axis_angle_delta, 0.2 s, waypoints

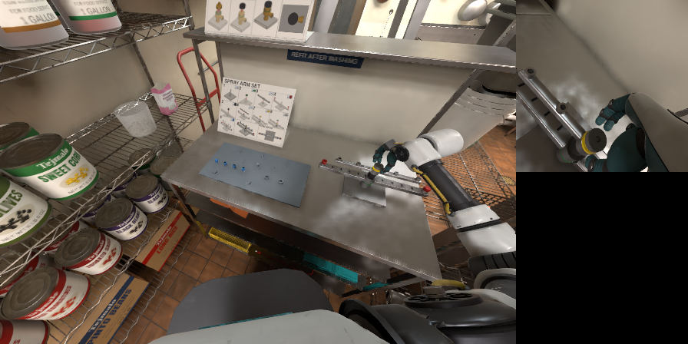R 471 -556 1026, 0 0 -100, 97 -24 0, 44, tips 15 18 124, 24 76 125, 6 76 125, -10 40 66, -22 40 58. Base. Camera 70 -17 1525, 65 -8 -75, -13 -99 0

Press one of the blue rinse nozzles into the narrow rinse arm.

position: 2.8 7.7 3.5; rotation: 0.02 0.04 -1.00 8.0; gripper: 4.4; thumb: 0.0 0.0 0.0; index: 0.0 -0.1 0.0; middle: 0.0 0.0 0.0; ring: 0.0 0.0 0.0; little: 0.1 -0.1 0.1
